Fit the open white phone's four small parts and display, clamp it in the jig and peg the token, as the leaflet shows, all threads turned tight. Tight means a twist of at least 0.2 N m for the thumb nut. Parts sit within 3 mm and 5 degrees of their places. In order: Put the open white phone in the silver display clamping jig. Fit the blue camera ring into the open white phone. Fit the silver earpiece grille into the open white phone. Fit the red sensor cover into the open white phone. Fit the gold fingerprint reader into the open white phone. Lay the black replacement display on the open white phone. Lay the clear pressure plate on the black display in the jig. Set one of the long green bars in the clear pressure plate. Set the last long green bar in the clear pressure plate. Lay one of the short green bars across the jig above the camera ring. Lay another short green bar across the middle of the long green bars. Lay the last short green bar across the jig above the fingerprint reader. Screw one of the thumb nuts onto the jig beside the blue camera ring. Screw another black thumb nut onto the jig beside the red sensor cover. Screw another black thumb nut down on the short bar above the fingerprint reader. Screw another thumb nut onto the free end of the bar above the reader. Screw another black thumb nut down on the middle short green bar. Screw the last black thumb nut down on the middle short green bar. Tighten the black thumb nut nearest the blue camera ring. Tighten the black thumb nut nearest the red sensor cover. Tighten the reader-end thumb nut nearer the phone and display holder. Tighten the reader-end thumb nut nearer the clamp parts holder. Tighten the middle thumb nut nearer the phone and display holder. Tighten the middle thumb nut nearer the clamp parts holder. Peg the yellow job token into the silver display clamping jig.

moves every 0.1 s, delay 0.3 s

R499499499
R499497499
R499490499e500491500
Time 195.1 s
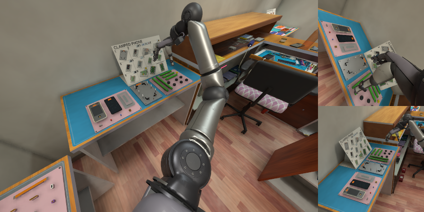C549 R506561375500600500414500551081t513490603i518589604m503590605r489590602e555571323 E440548

R499481499e500482500
R499472499e499474501
R499466499e496470502
R499466499e497470502
R499468499e498470501
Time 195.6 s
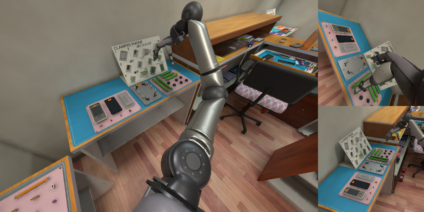C549 R506561375500600500414500551081t513490603i518589604m503590605r489590602e554571323 E440549

R499471499e500472500
R499476499e503473498
R499484499e505480497
hold
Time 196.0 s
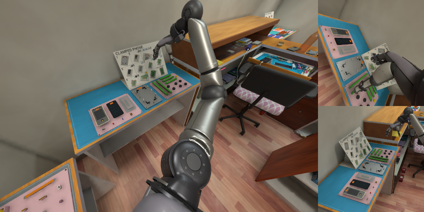C549 R506560375500600500414500551081t513490603i518589604m503590605r489590602e553570324 E440548

R500497499
hold
hold
hold
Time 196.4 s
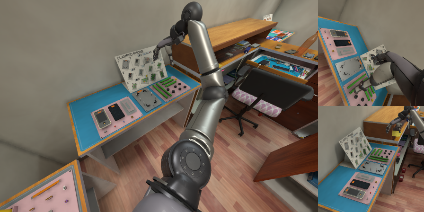C549 R506561375500600500414500551081t513490603i518589604m503590605r489590602e555571323 E440548

B501498498
B506492490
B515482477
B523471463
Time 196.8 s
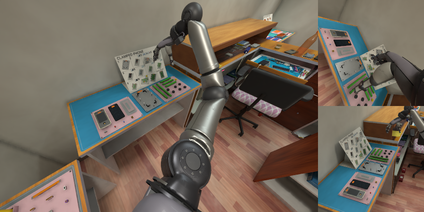C549 R506561375500600500414500551081t513490603i518589604m503590605r489590602e555571323 E440548

B530461452
B535454444
B538450439
B538449437
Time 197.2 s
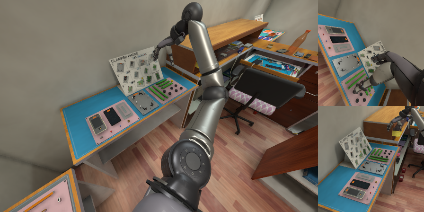C549 R506561376500600500414500551081t513490603i518589604m503590605r489590602e556571327 E440549

B536450438
B533454443
B529461451
B523470462
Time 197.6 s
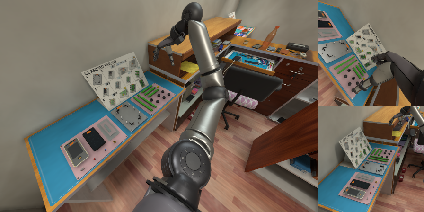C549 R506561375500600499414500551081t513490603i518589604m503590605r489590602e557571325 E440548

B516481475
B507492489
hold
hold
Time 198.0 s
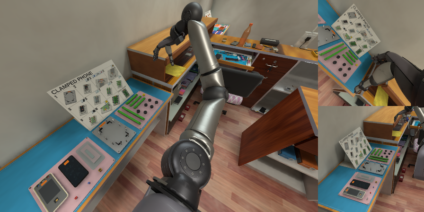C549 R506561375500600499414500551081t513490603i518589604m503590605r489590602e555571322 E440548

hold
hold
hold
hold
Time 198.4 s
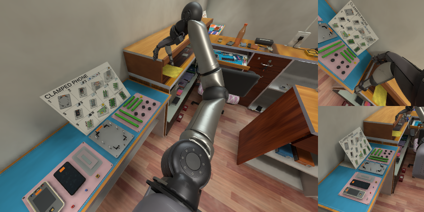C549 R506561375500600500414500551081t513490603i518589604m503590605r489590602e554571324 E440549

hold
hold
hold
hold
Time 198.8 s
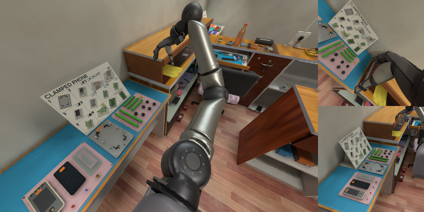C549 R506561375500600500414500551081t513490603i518589604m503590605r489590602e555571323 E440548

E506501
E526505
E558510
E593516
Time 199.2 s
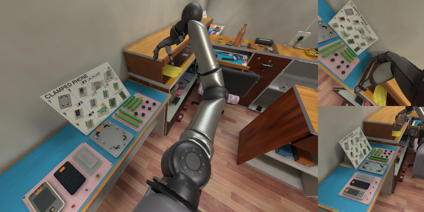C549 R507561375500600500414500551081t513490603i518589604m503590605r489590602e555571323 E440549

E622521
E640525
E644526
E634524
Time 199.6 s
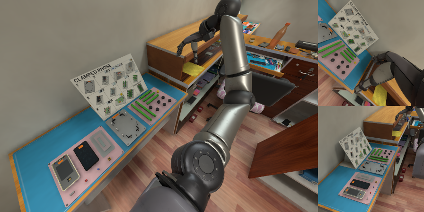C552 R552560367500600500434500575081t513490603i518589604m503590605r489590602e582570302 E459552

E611519
E577513
hold
hold
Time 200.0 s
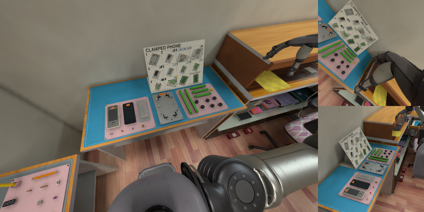C558 R618558318500600500486500599081t513490603i518589604m503590605r489590602e608568248 E492558

hold
hold
hold
hold
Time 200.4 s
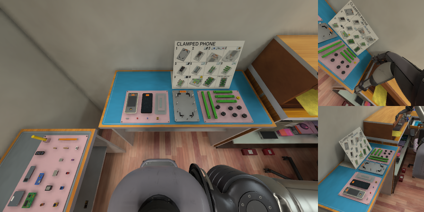C559 R630557300500600500500500600081t513490603i518589604m503590605r489590602e609567232 E500559

hold
R498499502
R493500509500497499500
R483500522500493498500
R470502540501487496500
R453504557501482495500
R435507571502476495500
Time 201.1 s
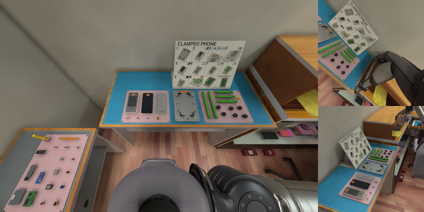C559 R629557301500600500499500600081t513490603i518589604m503590605r489590602e609567234 E500559

R414512580502471494500
R394518583502466494500
R374524579502462495500
R357531569501459496500
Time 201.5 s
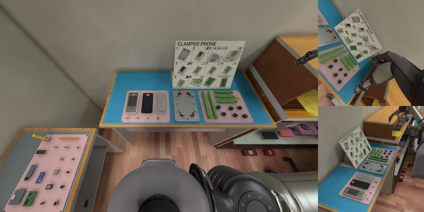C559 R614559320505600502478500598081t513490603i518589604m503590605r489590602e609565246 E500559

R343539553500457498500
R336545533499456499500e461495566
R335550511499457501500e456495561
R342552491498459502500
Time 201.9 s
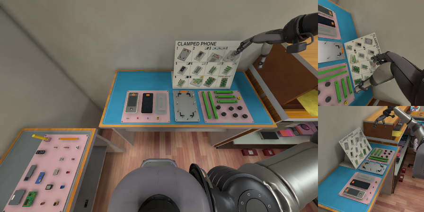C560 R575567345510599506440501580081t513490603i518589604m503590605r489590602e601562268 E500559

R353552473496462503500
R369550460495465503500
R388546452495470503500e453503535
R408540450495474503500e458502527
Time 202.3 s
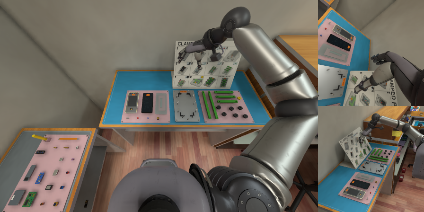C560 R523583350506600508410502544081t513490603i518589604m503590605r489590602e586561287 E500559

R429532454495480503500e465501520
R449524462496485502500
R469515474497490502500
R484508486
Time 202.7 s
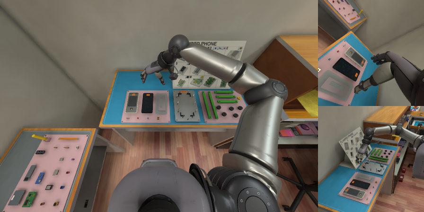C560 R485599334501600502400501509081t513490603i518589604m503590605r489590602e572562298 E500559

hold
hold
hold
hold
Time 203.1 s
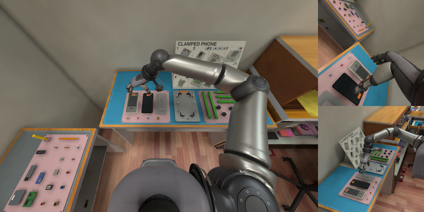C560 R477603327500600500400500500081t513490603i518589604m503590605r489590602e568563300 E500559

hold
hold
R499498499
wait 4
R496504502
